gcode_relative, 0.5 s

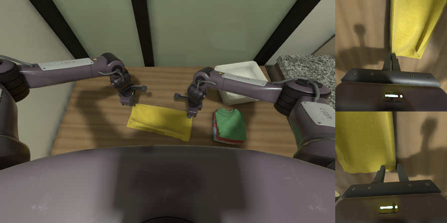R 443 -127 24, -2 0 -100, 98 -17 -2, 34. L 485 191 64, 2 -3 -100, -99 12 -2, 2. Base. Head 0 64. Camera 119 1 721, 43 0 -90, 0 -100 0

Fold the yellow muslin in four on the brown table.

T1 G91 G1 X-0.1 Y0.1 Z-6.1
T2 G91 G1 X0.0 Y0.0 Z0.0 A0.0 B0.0 C0.0 S5.1
